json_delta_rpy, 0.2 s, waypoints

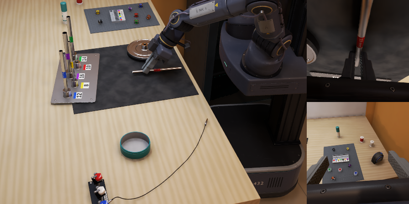R 356 -292 330, 91 -6 -40, -1 -99 12, 110. L 517 227 22, 56 4 -83, -8 100 0, 9. Camera 599 1550 945, -6 -77 -63, -100 8 0

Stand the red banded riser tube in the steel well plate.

{"right": {"position": {"x": -0.2, "y": -0.1, "z": 0.1}, "rotation": {"roll": 0.0, "pitch": -0.1, "yaw": 0.0}}, "left": {"position": {"x": 6.4, "y": -1.3, "z": 23.3}, "rotation": {"roll": 3.1, "pitch": -0.1, "yaw": -4.0}, "grip": 0.00}}
